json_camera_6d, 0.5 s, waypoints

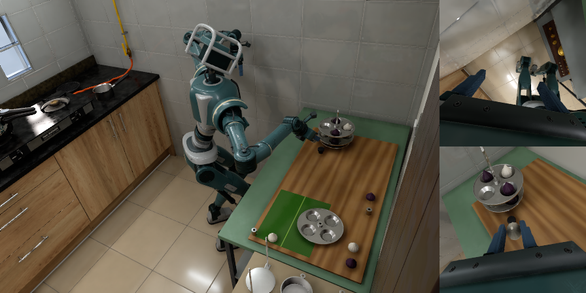R 455 -46 1588, 68 27 68, 52 47 -71, 30. L 110 -463 2001, 12 78 61, 27 57 -78, 110. Base. Camera 1143, -12 -78 -61
{"right": {"position": [0.455, -0.046, 1.588], "rotation": [0.510, -0.840, -0.182, 0.524, 0.472, -0.710], "gripper": 0.030}, "left": {"position": [0.110, -0.463, 2.001], "rotation": [0.954, -0.262, 0.145, 0.274, 0.567, -0.777], "gripper": 0.110}, "base": [0.000, 0.000, 0.000]}

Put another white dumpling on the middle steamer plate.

{"right": {"position": [0.503, -0.149, 1.675], "rotation": [0.603, -0.714, -0.357, 0.225, 0.581, -0.782], "gripper": 0.028}, "left": {"position": [0.110, -0.463, 2.001], "rotation": [0.954, -0.262, 0.145, 0.274, 0.566, -0.777], "gripper": 0.110}, "base": [0.000, 0.000, 0.000]}
